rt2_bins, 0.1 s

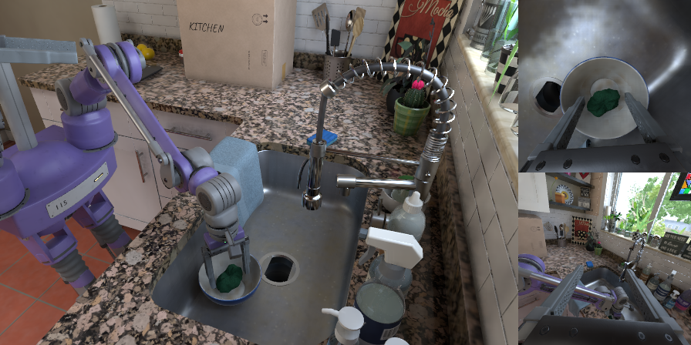R 361 -159 567, 68 71 -17, 73 -68 6, 80. L 597 -109 58, 7 -3 -100, -67 -74 -2, 75. Camera 844 -571 722, -29 77 -57, 93 36 0

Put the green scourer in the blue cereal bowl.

0 128 128 128 128 128 128 0 127 128 143 128 128 128 14
